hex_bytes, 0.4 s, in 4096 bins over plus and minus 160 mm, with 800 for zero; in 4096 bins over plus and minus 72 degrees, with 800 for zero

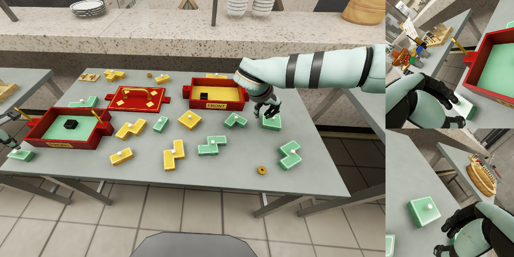R 242 405 363, 0 100 -1, 99 0 10, 21, tips 13 22 104, 20 56 105, 5 56 105. L -568 414 252, 1 100 -1, 88 -1 -47, 20, tips 13 -23 104, 20 -56 105, 5 -56 105. Base. Camera 521, -1 80 60, 100 1 0

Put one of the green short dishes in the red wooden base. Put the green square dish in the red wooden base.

9D4B31A12809801ABFB9E8017E680180080D80480080C801741552A0B80280966CBC6801818803800800800800800800800800800
